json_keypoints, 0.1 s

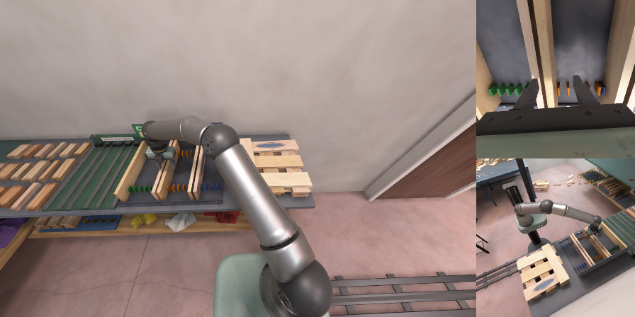R 525 486 118, 0 8 -100, 2 -100 -8, 57. Base. Camera 11 149 738, 67 -2 -74, -3 -100 0
{"arm": {"points": [525.5, 476.4, 237.4, 524.2, 524.1, 120.7, 525.8, 447.2, 114.7]}, "base": [0.0, 0.0, 0.000]}

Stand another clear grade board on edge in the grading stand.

{"arm": {"points": [538.5, 421.0, 258.0, 527.0, 496.0, 148.4, 533.6, 381.4, 130.8]}, "base": [0.0, -0.1, 0.000]}
